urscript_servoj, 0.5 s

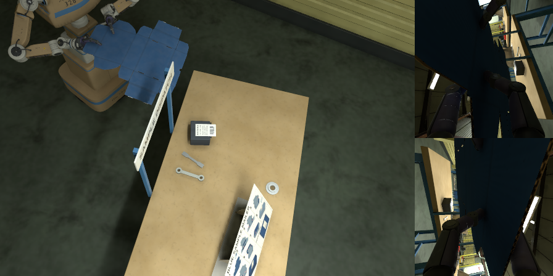R joints 47 56 -64 126 31 -25 45, 531 -199 1045, 88 42 23, -23 -3 97, 0, tips 0 -6 145, 0 7 146. L joints 55 6 -78 104 43 -39 15, 517 -82 1039, 82 -53 18, 24 3 -97, 0, tips 0 6 145, 0 -7 146. Torso joints 381. Base. Camera 1763 -880 2525, -25 38 -89, 77 63 6
servoj([0.8125, 0.9825, -1.1256, 2.1934, 0.5426, -0.4378, 0.7865]) # right
rq_move(255) # right
set_thumb([0.000, -0.006, 0.145]) # right
set_index([0.000, 0.007, 0.146]) # right
servoj([0.9609, 0.0972, -1.3661, 1.8120, 0.7452, -0.6782, 0.2637]) # left
rq_move(255) # left
set_thumb([0.000, 0.006, 0.145]) # left
set_index([0.000, -0.007, 0.146]) # left
set_torso([0.381])
set_base([0.000, 0.000, 0.0000])

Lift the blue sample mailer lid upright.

servoj([0.8082, 0.9870, -1.1250, 2.1902, 0.5482, -0.4274, 0.7887]) # right
set_thumb([0.000, 0.016, 0.133]) # right
set_index([0.000, -0.034, 0.112]) # right
servoj([0.9622, 0.0932, -1.3681, 1.8077, 0.7456, -0.6781, 0.2600]) # left
set_thumb([0.000, -0.017, 0.132]) # left
set_index([0.000, 0.035, 0.112]) # left
set_base([-0.001, 0.048, 0.0003])
